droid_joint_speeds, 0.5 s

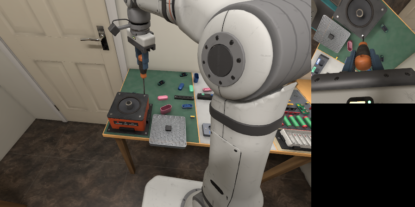R joints -34 14 83 0 84 80, 477 280 274, 0 0 -100, 72 70 0, 31. Torso joints 352. Base. Head 8 48. Camera 1 161 579, 66 9 -74, 14 -99 0

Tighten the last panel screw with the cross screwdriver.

[-0.01, 0.01, -0.01, 0.00, 0.00, -2.13, 0.80, 0.000, 0.000, 0.000, 0.000, 0.00, 0.00]
